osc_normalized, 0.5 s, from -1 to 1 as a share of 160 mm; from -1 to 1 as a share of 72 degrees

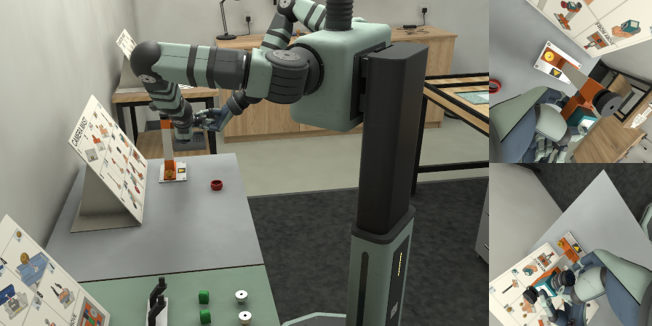R 533 21 183, 71 70 5, 9 -2 -100, 13, tips 12 21 104, 13 55 105, 6 37 55, -8 34 50. L 568 58 181, 64 -76 0, -3 -2 100, 33, tips 12 -14 104, 20 -59 106, 4 -60 106, -8 -37 47. Base. Camera -513 1085 710, 57 -71 -42, -79 -62 -3

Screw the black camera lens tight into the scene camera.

[-0.001, 0.001, 0.007, 0.266, 0.260, 0.018, 1.00, 0.000, 0.000, 0.000, 0.000, 0.000, 0.000, 0.000, 0.006, -0.012, 0.000, 0.006, -0.013, 0.000, 0.000, 0.000, 0.000, 0.000, 0.000, 0.55, 0.000, 0.000, 0.000, 0.000, 0.000, 0.000, 0.000, 0.000, 0.000, 0.000, 0.000, 0.000, 0.000, 0.000, 0.000]
